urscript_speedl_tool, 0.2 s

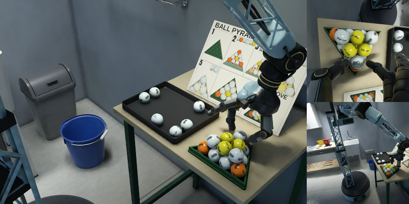R 253 653 790, -28 96 2, -61 -19 77, 47, tips 0 -36 176, 30 109 169, 0 34 178, -30 109 169. Camera 736, -2 56 83, 100 3 0

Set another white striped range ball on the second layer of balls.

speedl(in_tool([0.020, 0.021, -0.091, 0.00, 0.00, 0.00]), a=5)
rq_move(176)
set_thumb([0.000, 0.000, 0.000])
set_index([0.000, 0.048, -0.039])
set_middle([0.000, 0.000, 0.000])
set_ring([0.000, 0.048, -0.033])
